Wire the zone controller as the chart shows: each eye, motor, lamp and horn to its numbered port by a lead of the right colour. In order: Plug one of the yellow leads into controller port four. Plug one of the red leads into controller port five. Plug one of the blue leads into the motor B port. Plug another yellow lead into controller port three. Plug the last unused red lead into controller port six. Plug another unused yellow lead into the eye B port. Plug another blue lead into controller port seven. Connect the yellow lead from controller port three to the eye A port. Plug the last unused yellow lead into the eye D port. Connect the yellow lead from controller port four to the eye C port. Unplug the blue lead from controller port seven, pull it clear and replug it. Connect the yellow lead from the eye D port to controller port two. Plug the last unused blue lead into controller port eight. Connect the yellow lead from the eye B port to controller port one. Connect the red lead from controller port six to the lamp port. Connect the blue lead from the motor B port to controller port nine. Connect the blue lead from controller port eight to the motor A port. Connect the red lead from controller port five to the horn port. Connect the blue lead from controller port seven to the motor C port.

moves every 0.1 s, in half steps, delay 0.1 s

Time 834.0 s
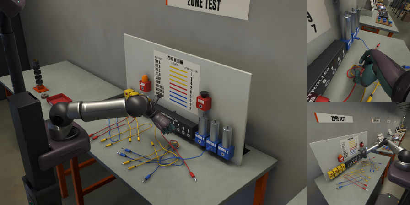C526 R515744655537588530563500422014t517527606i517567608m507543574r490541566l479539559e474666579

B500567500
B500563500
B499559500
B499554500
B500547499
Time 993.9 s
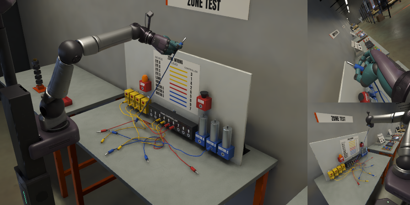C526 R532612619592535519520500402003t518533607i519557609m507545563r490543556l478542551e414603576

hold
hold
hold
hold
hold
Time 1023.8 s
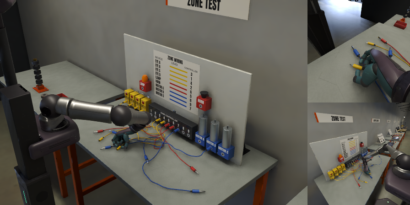C526 R446769641478588458412500547012t517528606i518566608m506544574r490540566l478539560e461681580

R518502492500482500500
R516502491500482500500
R512502492500484500500
R507504495
R503504497
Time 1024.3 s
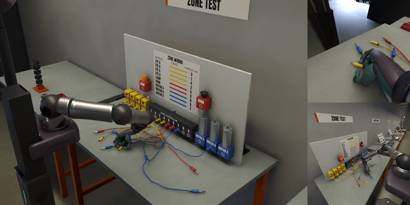C526 R450770640482588456407500537012t517528606i518566608m506544574r490540566l478539560e461681583

hold
hold
Rt500505500i500495500
R499500499
R499502499i500495500
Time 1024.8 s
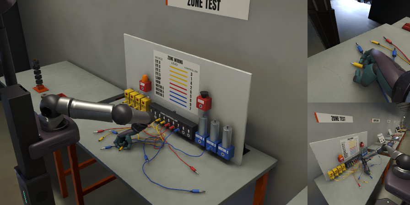C526 R450770640483588456407500537007t517531606i518563608m506544574r490540566l478539560e461681584

Ri500499500
Rt500501500i500501500
Rt500502500i500501500
Rt500503500
Rt500503500
hold
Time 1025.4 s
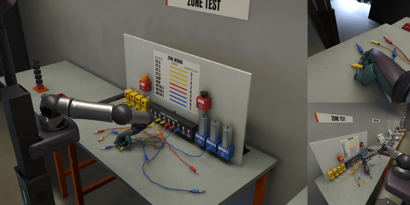C526 R450770640483588456407500537003t518535606i518563608m506544574r490540566l478539560e461681584

Rt500502500
Rt500499499i500498499l500500499
Rt501503497i501494497m501500498r500500497l501500498
Rt501507496i502490496m501500497l501500497
Rt501508496i502491496m500500497r500500497
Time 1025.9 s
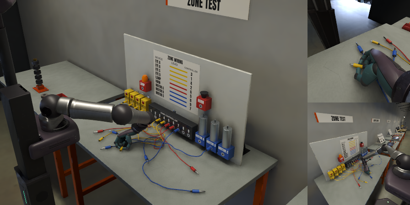C526 R450770640483588456407500536001t518536605i518560607m506544572r490540565l479539559e461681584

Rt501506497i501493497m500500497r500500497l501500497
Rt500504499i500496499m500500497r500500497
Rt500503499i500497499m500500497r500500497l500500498
Rm500500497r500500497l500500498
R499502499t500504498m500500497l500500498
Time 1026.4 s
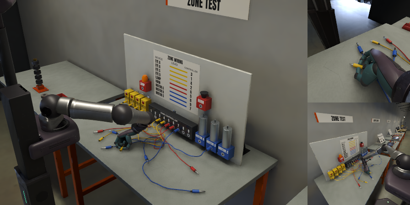C526 R450770640483588456407500537000t518536606i518559607m506544567r490540560l479539555e461681584

Rt500503498m500500497r500501497l500501498
Rl500501498
Rt500504498i501496498m500501498
Rt500506498i501495498r500501499l500501499
Ri501494498l500501499
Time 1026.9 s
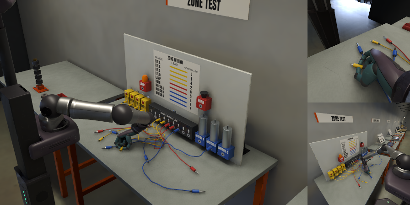C526 R450771640483588456407500537001t518536605i519559606m506545563r490541557l478541552e461681584

Rt501507497i501493498r499501499
R497498500t501509495i501491496r499501499e500504500
R499480501500498500500t502516491i503485492m500500501r500501500e500498497
R502456504500492500500t502521487i504481488
R508434518500472503500t502518490i504484491m500500499r500501499
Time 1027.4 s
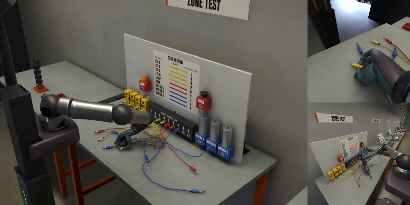C526 R450769640483588456407500536000t518537605i518558607m506545563r490543557l478542551e461681583

R516424533500450503500t501513492i502488493l500501499
R521430548499432504500t501510494i502490494
R527438556499424504500i502490495
R530450559498420506500t501512493i502489494e496456633
R532456560498420506500t501514492i502487493e486442645
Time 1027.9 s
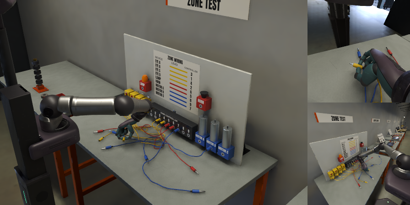C526 R455756648499588453400497497000t518537606i518559607m506545562r490543556l478542550e463673602

R533464562496420504500e472430649
R533468562496422504500t501511494i502490495e461432640
R532472560497422503500e453436634
R533474559497420503500e448444622
R533478559497420503500t501513493i502488493e444450608
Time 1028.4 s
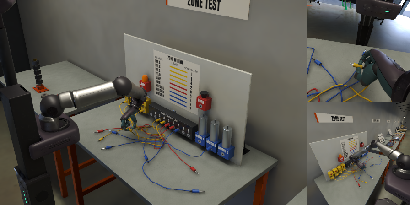C526 R463749661522588457418493444000t518537606i518559607m506545562r490543556l478542550e455659631

R533482559496420502500t502515491i503486492e447462589
R534486557496422502500t502517489i503484490
R536490559494420500500t502519488i504482489
R537496557494420500500t502521486i504481487
R537500557494420500500t503521486
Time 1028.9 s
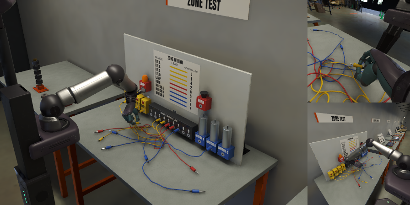C526 R472746674541587473461489408000t518537606i519559607m506545562r490543556l478542550e446654645

R539504559494420500500
R539506559496420499500
R542512561496422499500
R542516561496422499500
R546524562497420497500
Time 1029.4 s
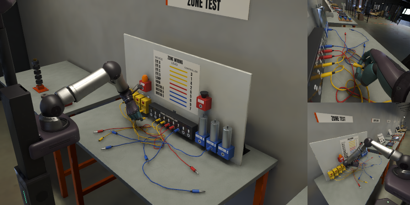C526 R481747688550587496517485403000t518537606i519559607m506545562r490543556l478542550e443651650

R546532562497422497500
R541544553497436497500
R534550541500454497500
R523542523501474499500
hold
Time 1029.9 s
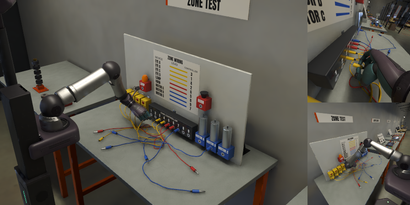C526 R489755700548586516558482421000t518537606i519559607m506545562r490543556l478542550e442654651

R504508501t503520487i504482488
Rt502515490i503485491
Rt501511494i502489494m500501499r500501499
Rt501509495i502491495
hold
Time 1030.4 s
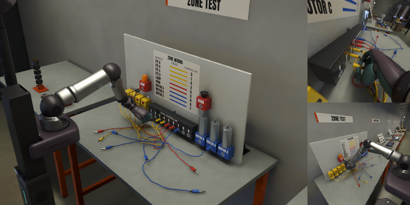C526 R490757701548586518561483422000t518537606i518559607m506546562r490544555l478543550e443655651

Rm500500501r500499500
R501500496
hold
hold
R501498496
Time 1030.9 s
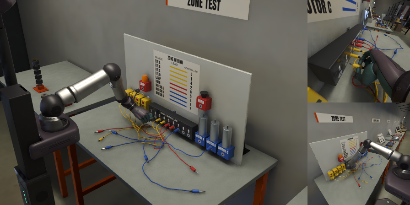C526 R490758701548586518561483422000t518537606i519559607m506546562r490543555l478543550e443655651

hold
hold
hold
R500496500492506509500
R499494501487512515500
R499494501487512515500
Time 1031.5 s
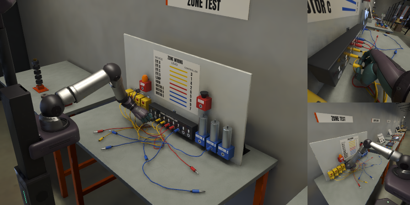C526 R491757701546587516560482422000t518537606i519559607m506546562r490543555l478543550e443656651

hold
hold
hold
hold
R501498499
R504498501
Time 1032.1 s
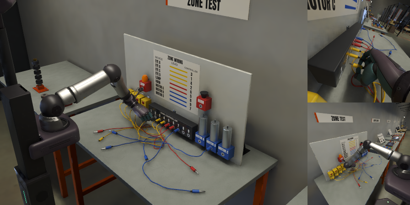C526 R490757701542590510557482420000t518537606i519559607m506546562r490543555l478543550e443657652

R507498504
R507498504
R507498504
R507498504
R509498505
